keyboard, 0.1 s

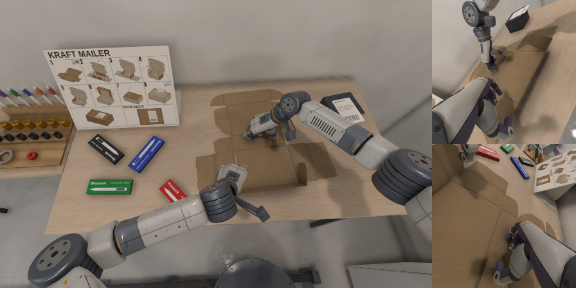R 166 722 400, 18 98 -2, -98 18 8, 34, tips 15 13 109, 15 80 110, 6 43 74, -10 40 66, -22 39 60. L 54 661 194, 0 100 0, -40 1 -92, 34, tips 15 -13 110, 15 -81 110, 6 -43 74, -10 -40 66, -21 -39 60. Base. Camera 728, -1 88 47, 100 2 0

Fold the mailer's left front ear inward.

R> z3 L> a3 f1 s6 q4
